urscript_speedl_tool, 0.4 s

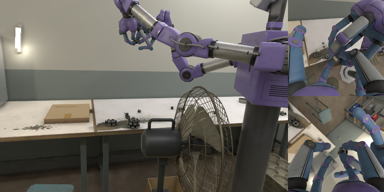R -41 3 1301, -62 63 -47, -59 -77 -26, 54, tips 0 -37 178, 38 3 180, 0 36 179, -34 0 178. L -52 -7 1276, 21 71 68, 62 -63 47, 12, tips 0 16 177, 124 0 173, -1 -16 177, -124 0 173. Camera 1342, 1 25 97, 100 -5 0

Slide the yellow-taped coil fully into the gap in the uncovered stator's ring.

speedl(in_tool([-0.159, -0.151, -0.002, 0.07, -0.13, -0.07]), a=5) # right
rq_move(43) # right
set_thumb([0.000, -0.108, 0.002]) # right
set_index([0.107, -0.002, 0.002]) # right
set_middle([0.001, 0.105, 0.005]) # right
set_ring([-0.112, 0.001, 0.003]) # right
speedl(in_tool([0.000, 0.000, 0.000, 0.00, 0.00, 0.00]), a=5) # left
rq_move(254) # left
set_thumb([0.000, 0.000, 0.000]) # left
set_index([-0.013, 0.000, 0.008]) # left
set_middle([0.000, 0.000, 0.000]) # left
set_ring([0.013, 0.000, 0.008]) # left
